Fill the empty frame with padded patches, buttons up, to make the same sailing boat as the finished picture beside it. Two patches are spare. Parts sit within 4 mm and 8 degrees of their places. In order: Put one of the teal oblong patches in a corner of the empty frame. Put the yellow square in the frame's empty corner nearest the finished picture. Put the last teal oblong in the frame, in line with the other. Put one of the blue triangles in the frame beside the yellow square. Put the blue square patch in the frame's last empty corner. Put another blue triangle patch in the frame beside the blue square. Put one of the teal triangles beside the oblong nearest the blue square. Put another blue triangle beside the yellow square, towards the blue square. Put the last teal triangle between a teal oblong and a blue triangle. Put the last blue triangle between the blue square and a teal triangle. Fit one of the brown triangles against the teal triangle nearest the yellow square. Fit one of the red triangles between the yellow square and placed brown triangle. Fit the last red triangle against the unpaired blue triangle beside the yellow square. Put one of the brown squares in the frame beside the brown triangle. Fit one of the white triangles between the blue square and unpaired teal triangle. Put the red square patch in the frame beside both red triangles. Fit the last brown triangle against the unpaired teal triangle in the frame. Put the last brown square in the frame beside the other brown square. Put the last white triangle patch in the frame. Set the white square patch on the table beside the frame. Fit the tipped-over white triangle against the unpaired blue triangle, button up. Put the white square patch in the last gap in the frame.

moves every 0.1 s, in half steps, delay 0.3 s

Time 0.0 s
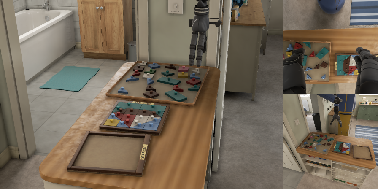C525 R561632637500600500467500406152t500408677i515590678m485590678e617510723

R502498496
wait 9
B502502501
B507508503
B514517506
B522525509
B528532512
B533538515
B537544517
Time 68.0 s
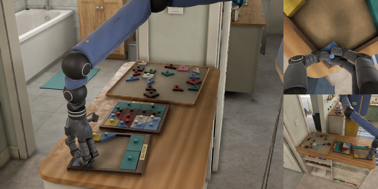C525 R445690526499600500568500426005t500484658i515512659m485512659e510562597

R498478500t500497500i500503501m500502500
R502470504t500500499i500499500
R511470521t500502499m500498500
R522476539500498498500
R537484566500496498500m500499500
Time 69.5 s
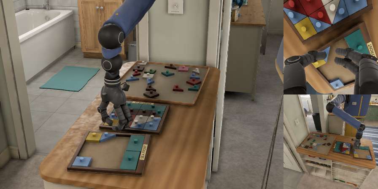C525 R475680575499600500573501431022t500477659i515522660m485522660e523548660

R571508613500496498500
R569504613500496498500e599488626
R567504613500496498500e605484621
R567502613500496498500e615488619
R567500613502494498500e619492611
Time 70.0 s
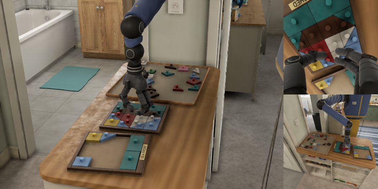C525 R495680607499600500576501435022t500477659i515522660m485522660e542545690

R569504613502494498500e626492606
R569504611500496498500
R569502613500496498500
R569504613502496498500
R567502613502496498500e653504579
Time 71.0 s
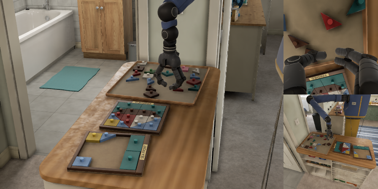C525 R534680670499600500582500442022t500477659i515522660m485522660e605542733

R567504611500496498500
R565504611500494498500
R560506603
R552506588502498500500
R541508568502496500500
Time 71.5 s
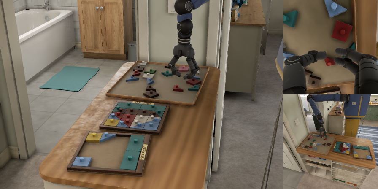C525 R554680701499600499584500446022t500477659i515522660m485522660e643547740

R528510549
R513510527
R504510510502500498500
R498508502
R496506500
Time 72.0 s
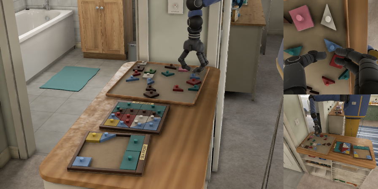C525 R567682721499600499586500449022t500477659i515522660m485522660e660550740

hold
hold
hold
hold
hold
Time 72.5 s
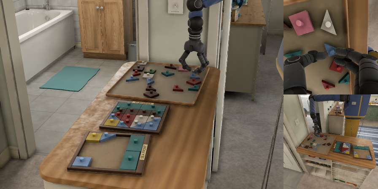C525 R567683722500600500586500449022t500477659i515522660m485522660e660550740

R496498494
hold
hold
hold
R496510496t500504500i500495500m500495500e528522497
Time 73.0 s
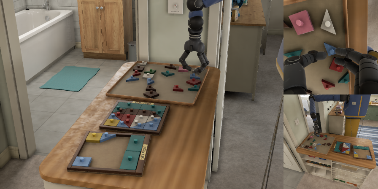C525 R567683722500600500586500449022t500477659i515522660m485522660e660550740

R498518496e524522497
R498524498t500504500i500495500m500495500
R496526498t500503500i500495500m500495500
R498526496t500503500i500495500m500495500
R498518496t500504500i500495500m500495500
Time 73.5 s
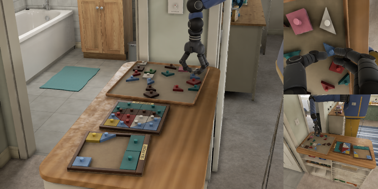C525 R567685722500600500586500449014t500481659i515517660m485517660e660553740

Rt500504500i500495500m500495500
Rt500504500i500495500m500495500
Rt500500499i500499500m500500499
Rt500501499i500499499m500500499
Rt500501498i500499498m500500499
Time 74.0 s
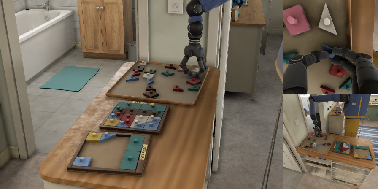C525 R567689722500600500586500449003t500485659i515511661m485510660e658553740

Rt500503499i500497499m500498500
hold
Ri500498499
Ri500497499m500498499
Ri500498499
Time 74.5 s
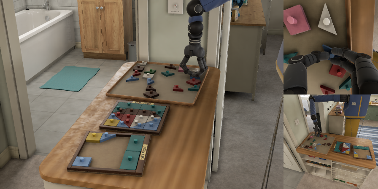C525 R567689721500600500586500449002t500486658i515510660m485510660e658553740

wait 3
R498494498
R498484498
R496472496
R490466490
R481466475
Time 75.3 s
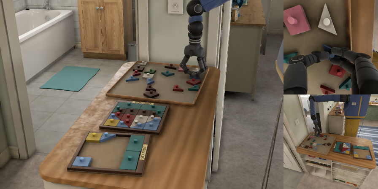C525 R567688722500600500586500449001t500486658i515510660m485509660e659553740

R470474455
R451482430
R436490409
R427498393
R421500386
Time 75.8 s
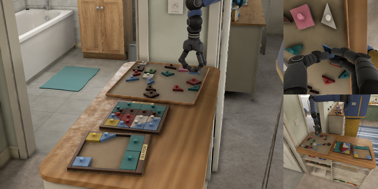C525 R563679715499600500586501449001t500486658i515510660m485509660e653551740

R421502382
R423502383
R423500383500498500500e399498478
R423500383e399496470
R421500380e403498466
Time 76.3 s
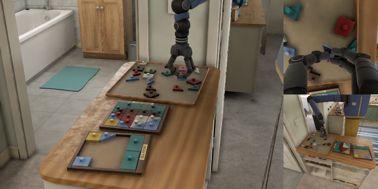C525 R543679686500600501586500449001t500486658i515510660m485509660e618549737

R423502383498500500500e406504460
R421502382e410506456
R421502382e412508450
R421502384e416506446
R421502384e420508442
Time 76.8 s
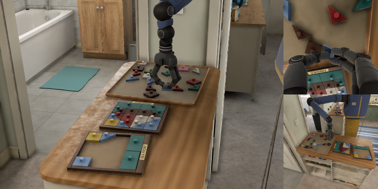C525 R522678654500600501586500449001t500486658i515510660m485509660e580548722

R421502384e425508439
R423502385e427510435
R423504385e431510431
R421504384e437512429
R421502384e439508425
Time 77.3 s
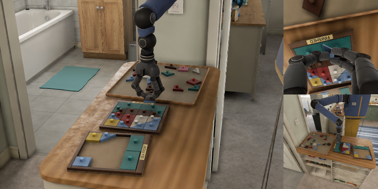C525 R500678622500600501586500449001t500486658i515510660m485509660e549549698

R421502384500498502500
R421502384
R421502384
R421504384e454506410
R421504384e460506408
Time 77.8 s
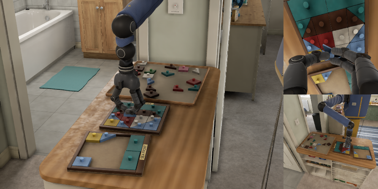C525 R479678591500600501587500450001t500486658i515510660m485509660e527552669

R421504384i500497499e466504406
R423506389
R428508397
R436512409
R449514430
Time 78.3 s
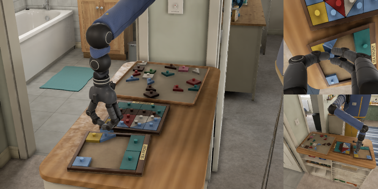C525 R460678562500600501587500450001t500486658i515510660m485509660e515554641

R462514450500498502500
R477514471
R489516487i500498499
R494514496
R496510500
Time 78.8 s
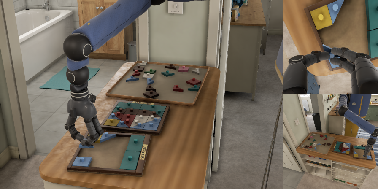C525 R445680539500600501587500450001t500486659i515510660m485509660e510559612

hold
hold
hold
hold
hold
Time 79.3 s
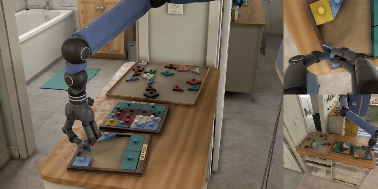C525 R444682538499600500587501451001t500486659i515510660m485509660e510560611

R496508500
hold
hold
R498504498
hold
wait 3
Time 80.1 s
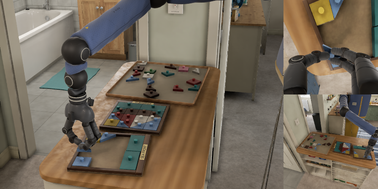C525 R444682539499600500587501451001t500486659i515510660m485509660e510560611

hold
R496512498500502500500
R496520496
R496528496500502500500
R496528498
R496526500
R496520498
R494516496
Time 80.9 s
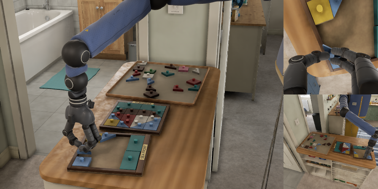C525 R444686538499600500586501449001t500486659i515510660m485509660e510563610

R492512496
hold
hold
R498506498
hold
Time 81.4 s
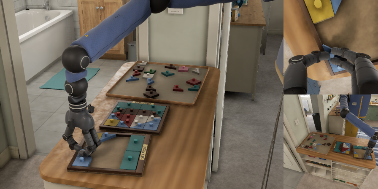C525 R444689538499600500586501449001t500486658i515510660m485509660e510565609

R496506498
hold
hold
hold
R496508498t500501499i500499499m500500499
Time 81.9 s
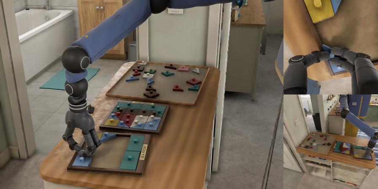C525 R444689538499600500586501449001t500486658i515510660m485509660e510565609

R496510498t500497499i500504499m500505500
Rt500493501i500510500m500510501
R498504498t500492501i500511500m500511501
R498494498t500493502i500510501m500510501
R496486500t500495500i500505500m500507500
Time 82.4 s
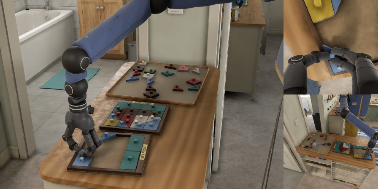C525 R444690538499600500586501449007t500483658i515513659m485513659e510566609

R498478500t500499500i500501500m500502500e500472538
R504472504e498466542
R513472521
R528476537
R547486560500502498500
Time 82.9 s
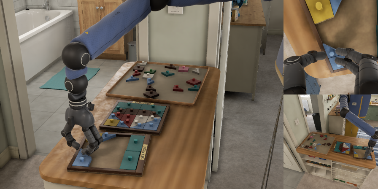C525 R444684538499600500586501449023t500477659i515522660m485522660e510561611

R563492581
R576498595
R584502602e543486654
R586506604500502498500e552484650
R586506604
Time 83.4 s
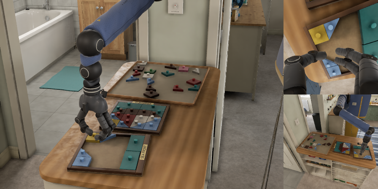C525 R459680557499600500586501449022t500477659i515522660m485522660e514557637

R586506604500502496500
R586506604
R586504604500502496500e580490634
R585504606e590490634
R585504606500502498500e597490628
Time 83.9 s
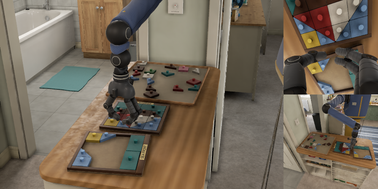C525 R483680585499600500585501447022t500477659i515522660m485522660e528555671

R586506604e607496627
R584502604
R586506604502502498500e623494619
R586504604e631492614
R584502602500502498500e641492608
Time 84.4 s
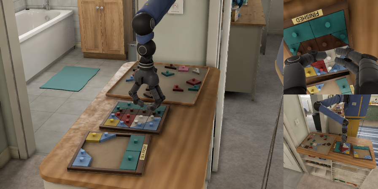C525 R507680615499600500584501446022t500477659i515522660m485522660e551553700

R584502604
R584502604
R586504604502502498500
R584504604e675498578
R584504604502502498500e681496568
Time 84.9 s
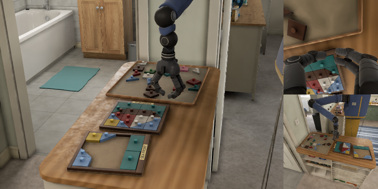C525 R532680644499600500583501445022t500477659i515522660m485522660e583551724

R582504600500502498500
R576506591500502498500
R564506583
R549508562
R534510544
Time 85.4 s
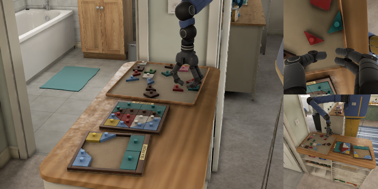C525 R555680672499600500582501443022t500477659i515522660m485522660e623551738

R517512525502502498500
R505512512
hold
R496506500
hold
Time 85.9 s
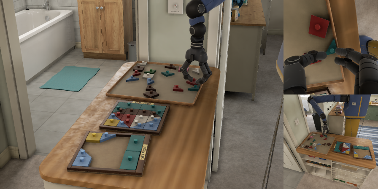C525 R565682683500600500582500443022t500477659i515522660m485522660e639553740

R498502496
hold
hold
hold
hold
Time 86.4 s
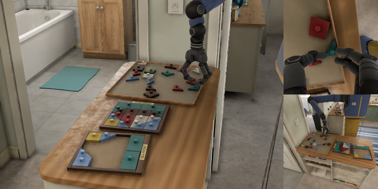C525 R565683683500600500582500443022t500477659i515522660m485522660e639553740

hold
R496500496
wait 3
R498510496t500506500i500495500m500495500
R500520496
R498528496i500495500m500495500
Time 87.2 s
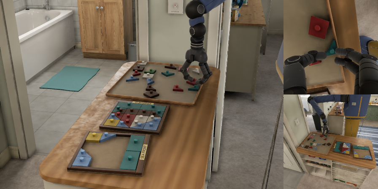C525 R564682683500600501582500443022t500477659i515522660m485522660e639553740

R496530496t500503500i500495500m500495500
R496526498t500503500i500495500m500495500e530502503
R498518498t500503500i500495500m500495500e534500503
Rt500504500i500495500m500495500e538500504
R498504496t500499500i500501500m500495500
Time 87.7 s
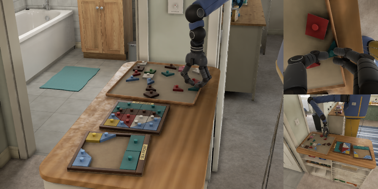C525 R565688683500600501582500443009t500484659i515515660m485515660e637554740

Ri500501500m500495500
Rt500501498i500498499m500500499
Rt500503498m500501499
hold
Rt500502500
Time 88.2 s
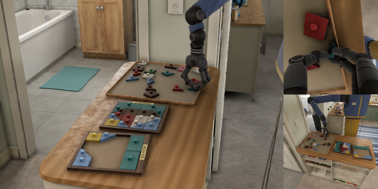C525 R565690683500600501582500443003t500485658i515512660m485509660e636554739

hold
R498502498t500502499
R498494498m500499500
R498484496
R496472494t500502499
R492466490
R485466473500498500500
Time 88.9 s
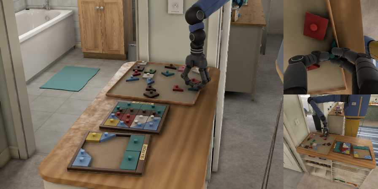C525 R565688683500600500582500443002t500486658i515511660m485510659e637553740

R472472453
R457482428e454492496
R444492407500498498500e422492491
R437498393e403498480
R435502387500498498500e397502473
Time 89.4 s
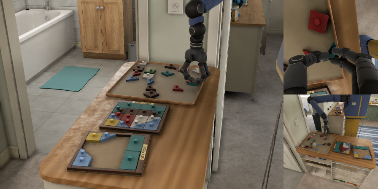C525 R561680676499600500582501443002t500486658i515512660m485510659e628551738

R435502387e399504468
R437502385498498500500e404500462
R437500383498496500500
R435498379
R433502377500498500500e406506442
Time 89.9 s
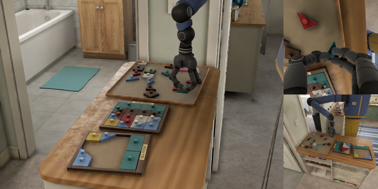C525 R544679647500600501583501445002t500486658i515512660m485510660e587551726

R431502379500498500500e413506436
R431502381500496500500e421506434
R433504381e429510435
R433504383498498500500e435512429
R431502383498498500500e439506427
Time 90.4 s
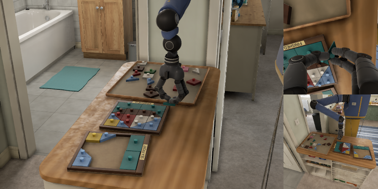C525 R526678614500600501585500447002t500486658i515512660m485510660e552552701

R431502383500496502500e441506421
R431504381e447510422
R431504379498498502500e452506418
R431504381
R433502381500496500500
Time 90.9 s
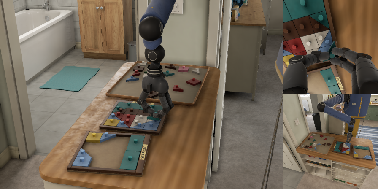C525 R508679582500600501586500449002t500486658i515512660m485510660e529554671

R431500381
R433504381500498502500e470502413
R433506383500498502500e474500409
R437508391e482502419
R444510401500498502500e487506429
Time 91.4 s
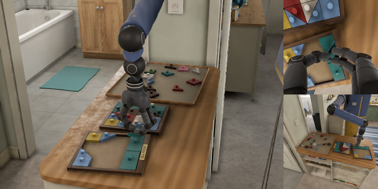C525 R490678549501600501587500451002t500486658i515512660m485510660e515556639

R455514424e492502448
R464512444498498502500e495486468
R477514467e497478488
R489516483e498480504
R494512494500500502500e501486520
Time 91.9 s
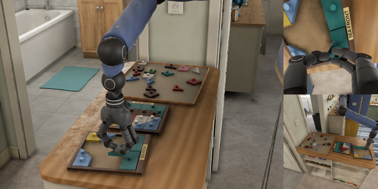C525 R475680523501600501588500452002t500486658i515512660m485510660e510557612

R496508498e501492526
R498508500
hold
hold
hold
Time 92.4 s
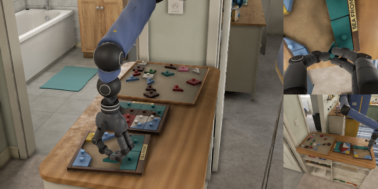C525 R473682520500600500588500453002t500486658i515512660m485510660e509555609

hold
hold
R498506500
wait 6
R498512498
R498520498500502500500
R498528498
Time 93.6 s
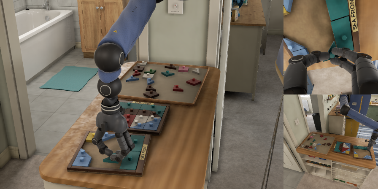C525 R473682520500600500588500453002t500486658i515512660m485510660e509556609

R498530498500502500500
R498526496
R496518496
R498514496
R500512496
